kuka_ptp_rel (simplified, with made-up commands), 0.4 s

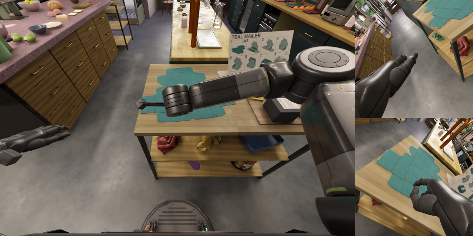R joints 100 16 -103 112 -124 82 -78, 435 16 970, 0 0 -100, 100 0 0, 0, tips 33 78 94, 29 110 121, 5 40 64, -10 37 58, -22 37 54. L joints -42 53 58 138 68 -79 16, 276 420 977, 0 0 -100, -100 0 0, 30, tips 63 -99 77, 26 -140 100, 4 -148 107, -17 -142 100, -38 -118 91. Torso joints 313. Base. Head 0 49. Camera 81 2 1399, 64 0 -77, 0 -100 0

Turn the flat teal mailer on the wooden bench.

L: GRIP(0.0)
L: SET_thumb({thumb_x -12.8, thumb_y 17.2, thumb_z 17.9})
L: SET_index({index_x 2.5, index_y 20.6, index_z 17.3})
L: SET_middle({middle_x 1.4, middle_y 106.9, middle_z -11.6})
L: SET_ring({ring_x 6.2, ring_y 89.0, ring_z 11.5})
L: SET_little({little_x 8.5, little_y 58.6, little_z 15.4})
